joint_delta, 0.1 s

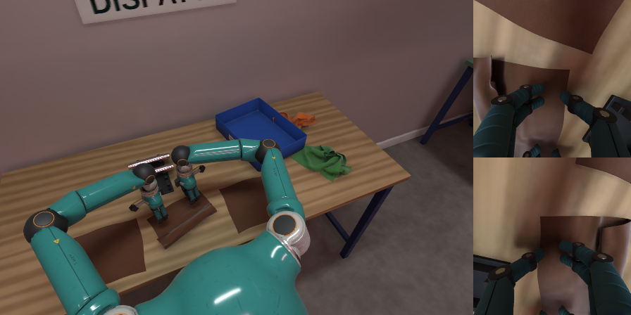R joints 101 54 -68 101 89 -92 -120, 501 -113 26, 0 -1 -100, -99 -16 0, 23, tips 0 -21 145, 12 19 147, -12 19 147. L joints 120 44 -90 97 -79 78 85, 483 28 29, -1 0 -100, 99 16 -1, 23, tips 0 21 145, 12 -19 146, -12 -19 146. Torso joints 412. Base. Camera -181 104 977, 58 -37 -72, -53 -85 1

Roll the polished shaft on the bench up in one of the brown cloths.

R498500499500498502500501t500500500i500500499m500500499 L498499499500498498501501t500501500i500500500m500499500
